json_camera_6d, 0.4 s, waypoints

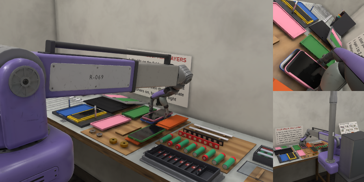R 99 104 1163, -1 95 30, -73 -21 65, 67, tips 15 6 122, 23 87 123, 6 88 123, -9 31 75, -18 31 67. Base. Camera 1237, 2 -96 -27
{"arm": {"position": [0.099, 0.104, 1.163], "rotation": [-0.682, 0.212, -0.700, -0.731, -0.208, 0.650], "gripper": 0.067, "thumb": [0.015, 0.006, 0.122], "index": [0.023, 0.087, 0.123], "middle": [0.006, 0.088, 0.123], "ring": [-0.009, 0.031, 0.075], "little": [-0.018, 0.031, 0.067]}, "base": [0.000, 0.000, 0.000]}

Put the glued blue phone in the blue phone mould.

{"arm": {"position": [0.100, 0.097, 1.161], "rotation": [-0.682, 0.212, -0.700, -0.731, -0.208, 0.650], "gripper": 0.052, "thumb": [0.017, 0.035, 0.118], "index": [0.023, 0.073, 0.123], "middle": [0.006, 0.074, 0.121], "ring": [-0.008, 0.029, 0.069], "little": [-0.016, 0.030, 0.060]}, "base": [0.000, 0.000, 0.000]}
